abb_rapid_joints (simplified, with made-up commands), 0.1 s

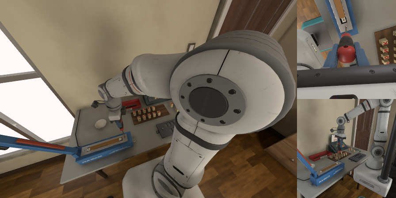R joints -29 -3 128 0 55 -49, 357 168 257, 0 1 -100, 98 -21 0, 31. Torso joints 486. Base. Camera 2 123 724, 70 -24 -67, -33 -94 0
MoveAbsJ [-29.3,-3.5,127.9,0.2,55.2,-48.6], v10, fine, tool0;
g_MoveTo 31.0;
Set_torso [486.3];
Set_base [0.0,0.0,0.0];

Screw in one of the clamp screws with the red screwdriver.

MoveAbsJ [-29.3,-3.4,128.2,0.0,54.9,-17.9], v20, fine, tool0;
g_MoveTo 0.2;
Set_base [0.2,0.0,0.0];
